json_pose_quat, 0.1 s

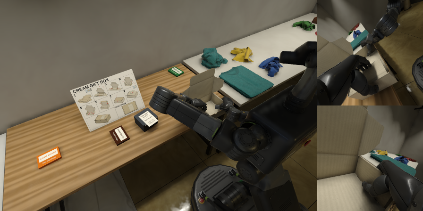R 427 -192 20, 58 -12 -80, 51 -72 48, 2, tips 25 31 123, 20 52 126, 4 43 123, -13 48 122, -27 49 109. L 409 24 72, -1 -18 -98, 2 98 -18, 63, tips 15 -9 124, 21 -86 125, 4 -87 125, -12 -85 122, -28 -88 109. Base. Camera -121 620 943, 61 -34 -72, -52 -85 -4
{"right": {"position": [0.427, -0.192, 0.020], "rotation": [0.170, 0.888, 0.337, 0.264], "gripper": 0.002, "thumb": [0.025, 0.031, 0.123], "index": [0.020, 0.052, 0.126], "middle": [0.004, 0.043, 0.123], "ring": [-0.013, 0.048, 0.122], "little": [-0.027, 0.049, 0.109]}, "left": {"position": [0.409, 0.024, 0.072], "rotation": [0.003, -0.010, -0.996, 0.090], "gripper": 0.063, "thumb": [0.015, -0.009, 0.124], "index": [0.021, -0.086, 0.125], "middle": [0.004, -0.087, 0.125], "ring": [-0.012, -0.085, 0.122], "little": [-0.028, -0.088, 0.109]}, "base": [0.000, 0.000, 0.000]}

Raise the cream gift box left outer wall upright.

{"right": {"position": [0.426, -0.192, 0.008], "rotation": [0.174, 0.887, 0.338, 0.262], "gripper": 0.000, "thumb": [0.016, 0.035, 0.122], "index": [0.020, 0.042, 0.123], "ring": [-0.013, 0.047, 0.122]}, "left": {"position": [0.409, 0.022, 0.065], "rotation": [0.002, -0.010, -1.000, 0.009], "gripper": 0.062, "index": [0.021, -0.085, 0.125], "middle": [0.004, -0.086, 0.125], "ring": [-0.012, -0.086, 0.122], "little": [-0.027, -0.088, 0.109]}}
